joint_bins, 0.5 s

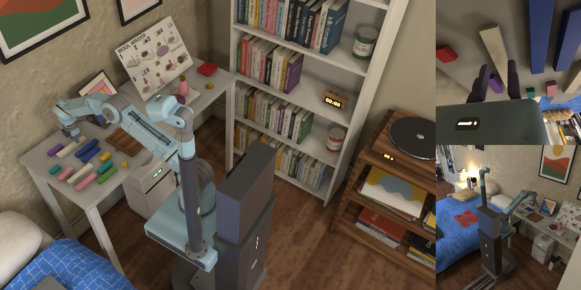R joints 1 59 10 61 -30 72 -96, 727 38 41, 0 0 -100, -100 10 0, 32. Torso joints 513. Base. Camera -537 758 1393, 37 -57 -73, -84 -54 -1

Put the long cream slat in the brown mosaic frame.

128 133 128 127 129 122 130 113 128 128 128 128
